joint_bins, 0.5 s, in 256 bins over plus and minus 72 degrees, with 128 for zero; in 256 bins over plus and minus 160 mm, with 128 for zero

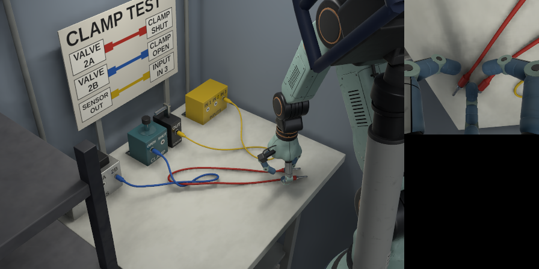R joints 22 22 127 7 23 8, 331 -146 30, -1 0 -100, 80 -60 -1, 32, tips 0 -24 133, 21 12 132, -20 12 133. Torso joints 274. Base. Camera -191 727 954, 55 -57 -62, -72 -70 0

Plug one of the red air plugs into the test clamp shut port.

134 136 126 133 122 119 61 128 128 128 128 128 128 128 128 128 128 128 128 128
